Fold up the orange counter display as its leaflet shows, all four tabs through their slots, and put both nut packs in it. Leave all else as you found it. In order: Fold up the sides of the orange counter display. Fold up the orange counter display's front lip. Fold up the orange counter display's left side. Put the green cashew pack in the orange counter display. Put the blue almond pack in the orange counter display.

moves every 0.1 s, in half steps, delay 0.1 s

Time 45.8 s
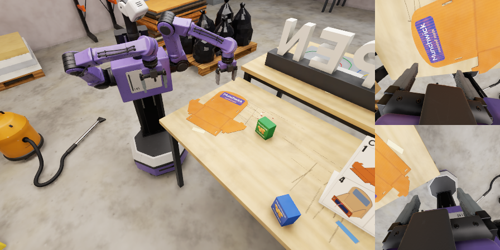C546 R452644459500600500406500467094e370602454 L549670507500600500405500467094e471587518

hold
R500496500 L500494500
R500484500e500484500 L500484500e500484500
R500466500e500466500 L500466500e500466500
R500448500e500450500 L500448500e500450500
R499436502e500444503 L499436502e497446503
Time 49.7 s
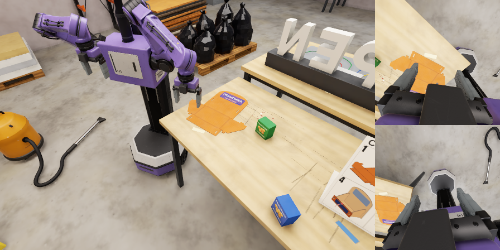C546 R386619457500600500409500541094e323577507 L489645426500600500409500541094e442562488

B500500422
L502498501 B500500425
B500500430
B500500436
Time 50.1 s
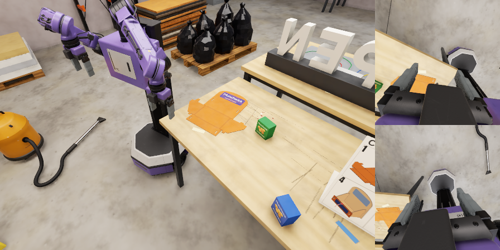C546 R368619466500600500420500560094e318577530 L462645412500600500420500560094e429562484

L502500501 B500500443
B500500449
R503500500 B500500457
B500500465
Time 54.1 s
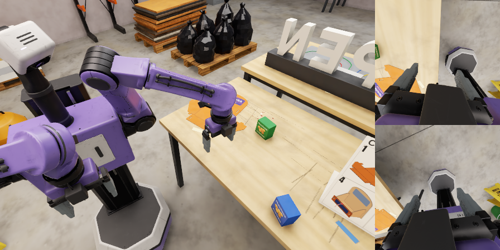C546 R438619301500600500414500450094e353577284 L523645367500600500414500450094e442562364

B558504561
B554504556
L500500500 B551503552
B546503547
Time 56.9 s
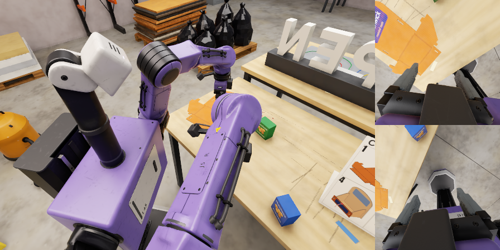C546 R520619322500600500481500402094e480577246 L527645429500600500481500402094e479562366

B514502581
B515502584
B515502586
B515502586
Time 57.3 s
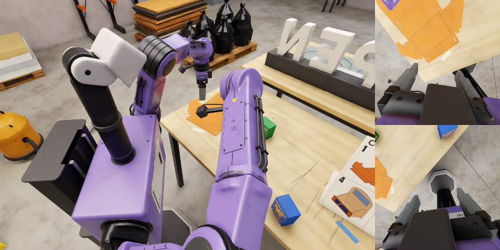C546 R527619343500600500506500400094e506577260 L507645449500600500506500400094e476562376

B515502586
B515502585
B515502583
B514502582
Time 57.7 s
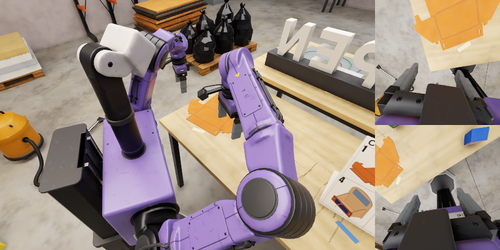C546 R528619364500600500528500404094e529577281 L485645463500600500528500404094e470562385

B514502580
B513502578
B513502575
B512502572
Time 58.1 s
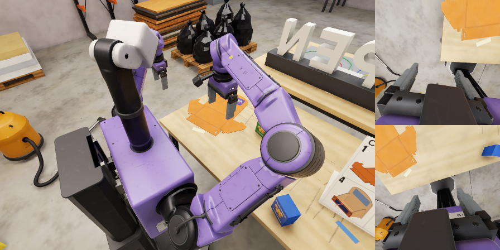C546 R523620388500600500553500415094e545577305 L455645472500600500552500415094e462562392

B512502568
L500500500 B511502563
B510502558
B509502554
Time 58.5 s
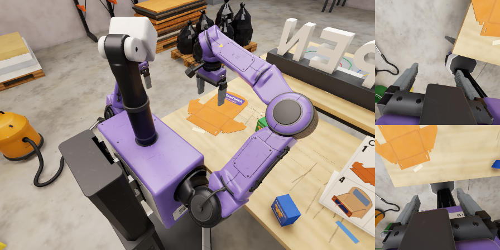C546 R515620405500600500568500427094e553577328 L432645474500600500568500427094e455562397

B508502549
B507502543
B506502536
B505502531
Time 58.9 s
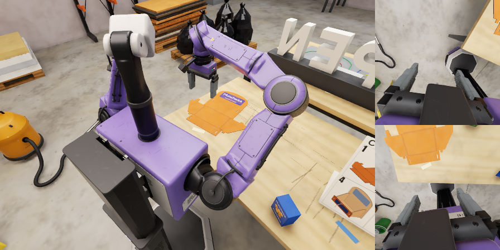C546 R508619415500600500577500437094e556577345 L417645472500600500577500437094e449562399

L503498500 B503502524
R501500498 B502502518
L503498500 B501502511
hold
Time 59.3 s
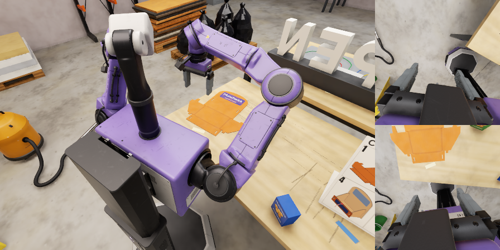C546 R505619419500600500581500442094e557577353 L410645470500600500581500441094e446562400

hold
B500500500
L501502498
L507508498493504502500
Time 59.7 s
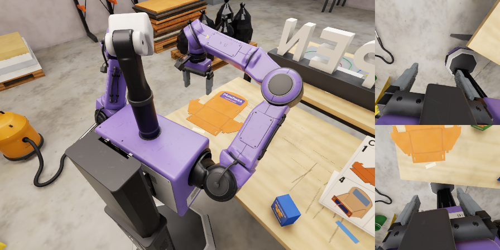C546 R505620419500600500581500442094e557577354 L410645470500600500581500442094e446562400

L517518496486508504500e497500516
L526530493478514508500e494502529
L536540491470518511500e491502536
L544548487463524513500e492506548
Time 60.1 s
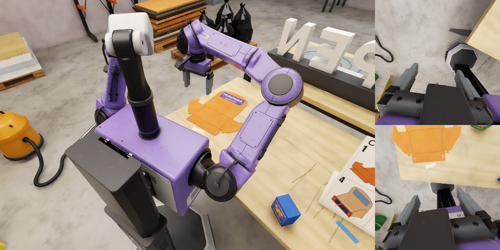C546 R505619419500600500581500442094e557577354 L413649469497600491578497437094e446562402

L554554485459528515500e490510556
L561558483456534518500e489512564
L569560482457540521500e487516569
L577558483459544521500e484520573
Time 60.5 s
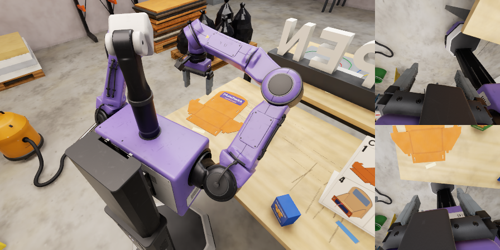C546 R505619419500600500581500442094e557577354 L423658467483593468566487426094e444564412

L584554484463548519500e481526576
L591548487469550519500e477532577
L602540493477550515500e476536579
L609532500488550508500e473540576
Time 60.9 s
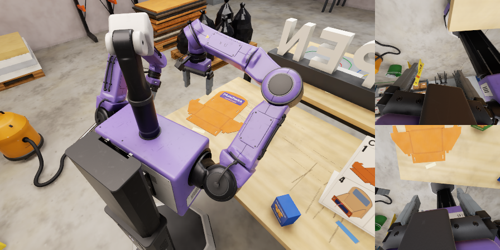C546 R505620419500600500581500442094e557577354 L438668464460581457545477414094e441568425

L617522509497546500500e471542572
L624510517508540494500e468544570
L629498523516528487500e466546566
L628486531524516478500e465548562
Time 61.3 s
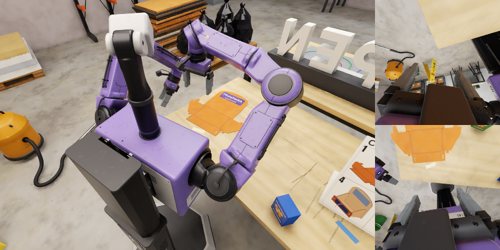C546 R505619419500600500581500442094e557577354 L459671466448580469520476405094e437575438

L626478539529500472500e463550557
L621472551537480465500e460552555
L612472562539456459500e459556552
L599474572536436457500e458558548
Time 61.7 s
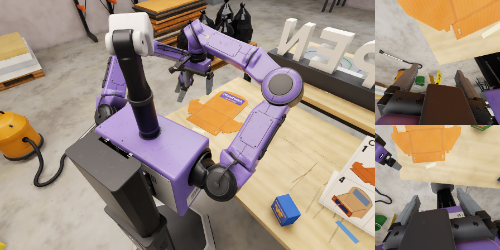C546 R505619419500600500581500442094e557577354 L481667473463592484519491402094e431584448

L581478578530426457500e458556541
L561478577522426461500e462550533
L543480570517434467500e467542524
L530480558512446473500e472532518
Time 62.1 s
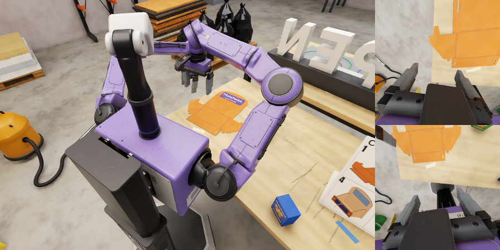C546 R505620419500600500581500442094e557577354 L495663487491599492557498418094e425594456

L518486544507460479500e479524513
L511492527503474487500e486514507
hold
hold
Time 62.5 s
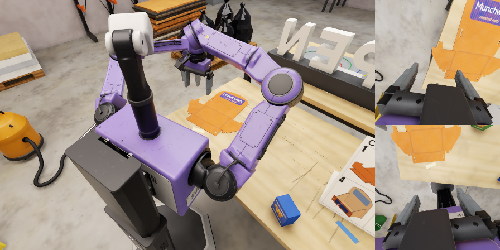C546 R505620419500600500581500442094e557577354 L498661494504600495574493434094e421599459

L500498500501500498500
hold
hold
R526532509500502500497 L500516500500500500497
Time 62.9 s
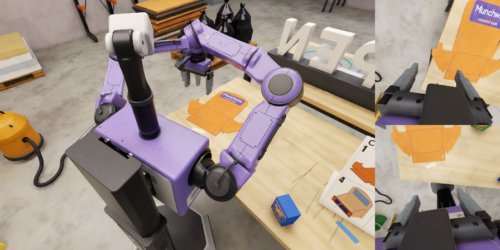C546 R505620419500600500581500442094e557577354 L498660494505600495575493434094e421599459

R553566518502502501500 L500534500500500500493
R576592524500504503495 L501546498
R580598525502504504494 L503548500500500500497
R580596525 L500548500
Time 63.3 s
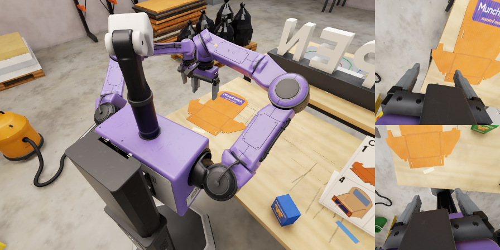C546 R514631422499600500580501440085e562581354 L498666494505600495575493434084e421600459

R576596524502504501500 L498548499500500500497
R578596525502504501500 L497546500e501522508
R578596525502504501495 L500546500500500500496e501524508
R579596527503504503500 L502546501
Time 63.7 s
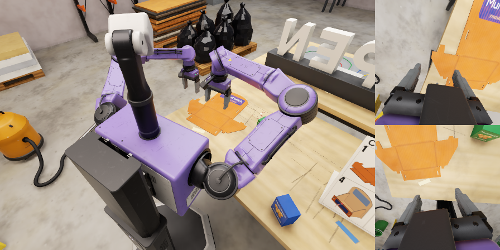C546 R527648426498600501579502439080e570590354 L498674494505600495575493434077e421603460

R578596525504504501497 L500546500502500501497
R578596525502504501500 L500544500
R578596525502504501497 L498542499
R578596525502504501500 L500538500
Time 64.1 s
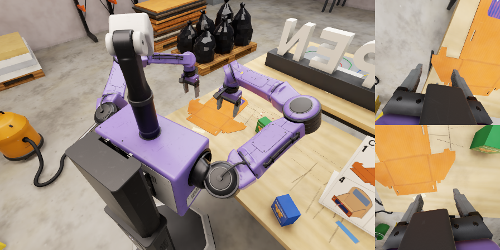C546 R541665431496600502577504437074e576599353 L498683494504600496575494434074e422607461

R578594525504504501497 L500532500500500500497
R576592524504504501500 L500526500
R573586522 L498520499
R560572519502504501500 L500516500
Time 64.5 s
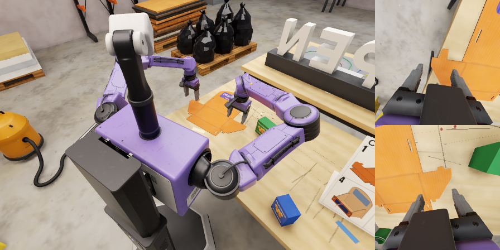C546 R555682436495600504576506435071e580609354 L498688494504600496575494434071e423609462

R543552514 L500514500
R524528509 L500510500
hold
hold
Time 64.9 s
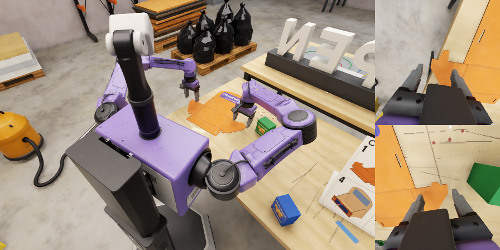C546 R562690438494600504575507434071e580615356 L498691494504600496575494434071e423610462

hold
hold
R501516498 L508514496497502497500
R501530496500502500500 L515528492497502495500e508522506
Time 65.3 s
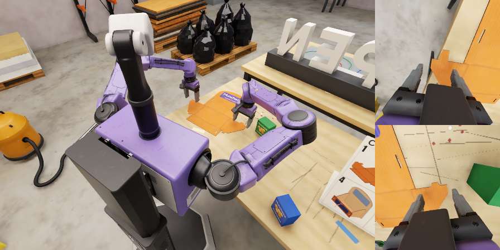C546 R562691438495600504575507434071e580615356 L498691494504600496575494434071e423610462

R500538497 L516536490e508526506
R497532500 L512530492
R492520506 L509518492
R490508510 L509508489
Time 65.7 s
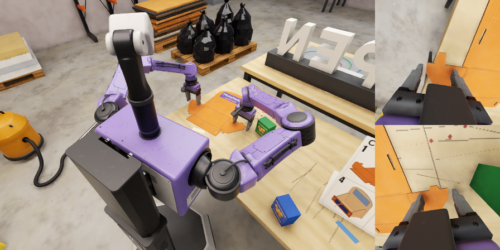C546 R562696438495600504574506433071e581617356 L501696493507600494574491434071e424613463

R487502510 L510498490502502501500
R487492510502500501497 L509488495
R490470510 L507466498500500503500
R490444510 L508444494500500503500
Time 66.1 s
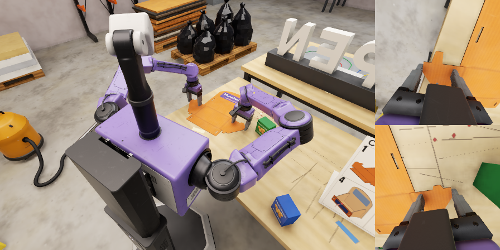C546 R561696439496600504574506433070e580617358 L502696492506600495574493433072e426613463

R479418516 L519418480502500501500
R472410521 L527412473501500498497e502462488
R488448508511500499500 L512450489503500490500
R512502489522500495500 L490504510507498479500
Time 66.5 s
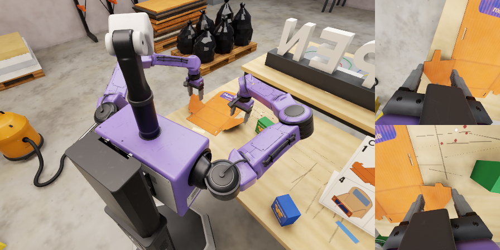C546 R558682441496600504574506433070e578612359 L505682489505600497574495433070e427607461

R530546476531502494500 L470546527509498471500
R529556475532504496500 L471554525507496467500
R517540483525504498500 L480540515505498475500
hold
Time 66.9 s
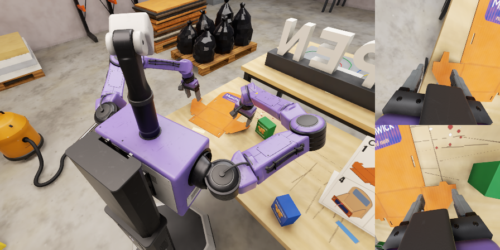C546 R562689438499598521573515434069e583614349 L501689493521598502573485434069e416609462

R501504498 L499506502501500496500
hold
L500500500
R501500498497498500500
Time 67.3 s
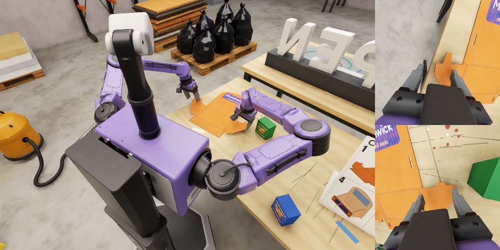C546 R562690437500597525573518434069e585615346 L500690493524597502573483434069e412611463

R508508494487498503500 L506502492497500510500
R515516489478496505500 L514506486492502522500
R519524487469496506500 L521510481490502531500
R520526485468496507500 L521512481492502532500
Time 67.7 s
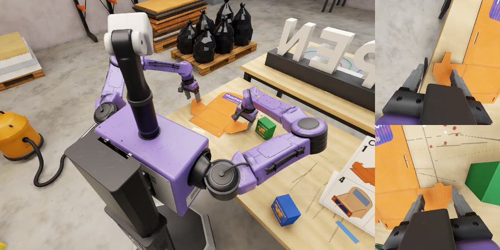C546 R563691436498598519573514434069e585615347 L501691492520598500574486434069e416610463

R510526490478496505500 L516516484494502523500
R501524496 L509520489e531514500
R492516504 L508516491
R488508508 L508508491
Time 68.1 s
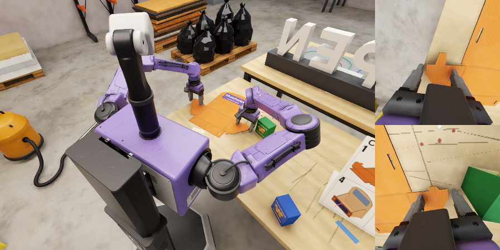C546 R566696435495600505575507434069e582617353 L504694489504600496574494433069e428611462

R485502511 L509502495
R485494511
R488482511
R490464510
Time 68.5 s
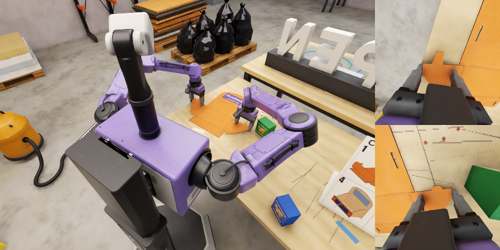C546 R564696436495600504575506434069e581616355 L505695488504600496574494433069e429612462

R482438516
R475424521503500500500
R490454510511500496500
R512502489521502494500 L500500500501500496500
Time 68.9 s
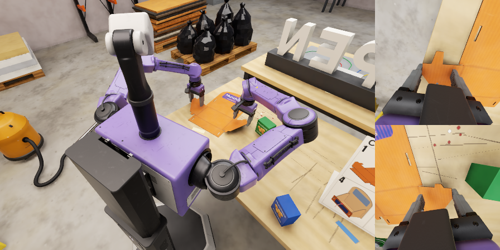C546 R562685439496600505575507434070e580612356 L505694488504600496574494434070e429612462

R529544475531504494500 L488500511509498479500
R531556471534504497500 L476494519517496464500
R518540481524502499500 L476494516517496467500
L485496508
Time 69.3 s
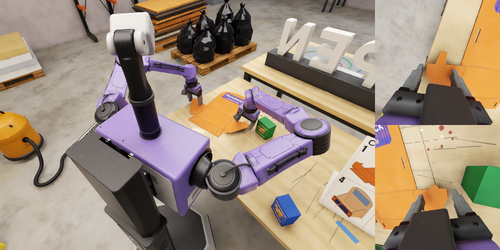C546 R566692435499598522574516434069e585614346 L503694491517599502574489434069e421611463

R500504500
hold
hold
hold
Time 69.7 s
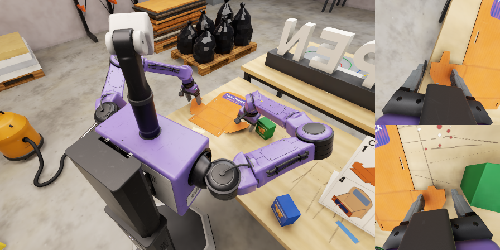C546 R566693435499597525574517435069e586616343 L502694491522597505574487434069e415611463

hold
hold
R498498499 L500500500
R498498499
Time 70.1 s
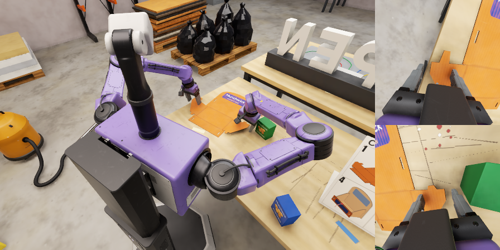C546 R566693434499597525574517435069e586616343 L502694491522597505574487434069e415611463

L497498500
hold
hold
hold
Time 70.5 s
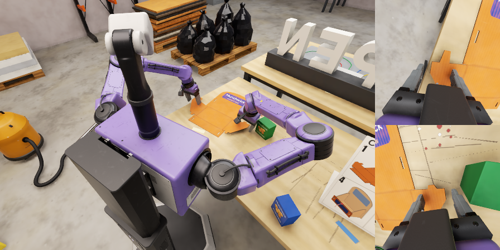C546 R566693434499597525574517435069e586616343 L501694491522598505574487434069e415611463

R488498508510504500500 L514498493497500487500
R478488518518506500500 L527488486496502476500
R467454527520506504500 L536454478493502474500e477504499
R462418533516504508500 L541416469491500480500e481488495
R455402538512502510500 L545398462490500487500
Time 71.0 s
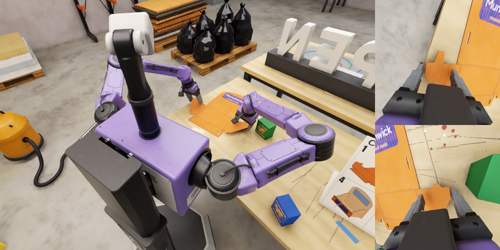C546 R563691437499595532572523434069e587616342 L505692489531595503572478434069e412612463

R446412546512500507474 L553408448492500488474
R435436560517504496500 L567434438504496483500
R427464569524508481500 L575462432522490477500e520460488
R441524552525512464500e464486572 L557522446541488479500e530464489
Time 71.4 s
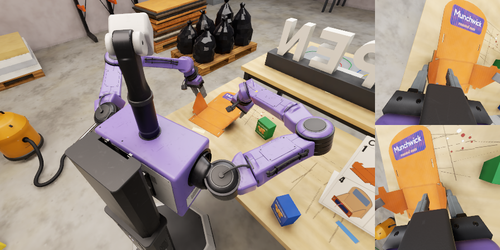C546 R555675444497592539570530435045e584611345 L514675482539592501571470436045e413606461

R468578526520510451500e462498575 L530576470551488485500e550464487
R498588499507508448500e462498565 L501588496551494498500e558462483
R517562486496504452477 L487564513545498509477e554466482
R524528481489502463500 L479528519535500514500
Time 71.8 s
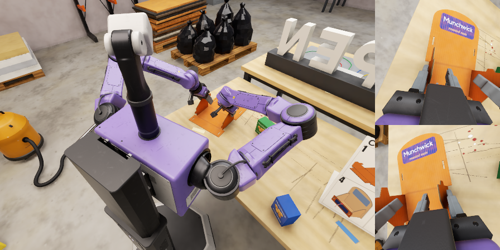C546 R547683451522584549572519434045e578609358 L521684475546584527573482434045e420600459

R521510481488502474460 L478508518524498515460
R513502487489502485500 L485500511515498510478
R504500495495500493500 L497500503506500505500
hold
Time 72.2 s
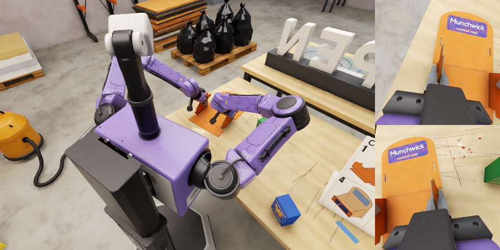C546 R550687448538582543574501432007e573606362 L517687478539582542574499433007e426596457

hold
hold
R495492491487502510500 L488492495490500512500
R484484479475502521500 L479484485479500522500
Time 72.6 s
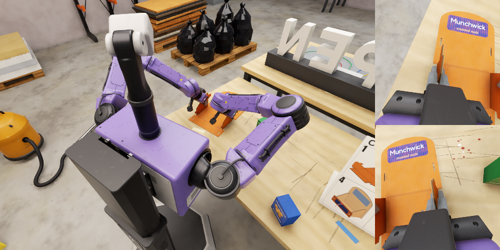C546 R551687448538582543574501433006e573605362 L517687478539582542574500432007e426596457

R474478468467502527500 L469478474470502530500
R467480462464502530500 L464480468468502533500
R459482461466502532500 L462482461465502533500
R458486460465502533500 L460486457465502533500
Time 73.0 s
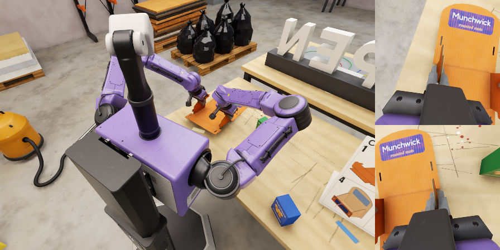C546 R547684443527592529573500432010e574604361 L513684475527592530573501432007e425593455

R456488456465502533500 L459488456465502533500e502506504
R457490451463502532500 L455490457466504534500e506508505
R453490450465502533500 L453490456466504534500e509508505
R453492450463502532500 L452492455466504534500
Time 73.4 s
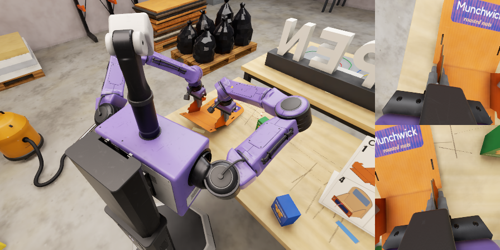C546 R539681436508599510572501431006e575605360 L506682467509599509573500431007e425593455

R451494449465502533500 L450492454466504534500
R451496449465502533500 L452494455466504534500
R451496449465502533500 L452496455466504534500
R453496450465502533500 L452496455466504534500
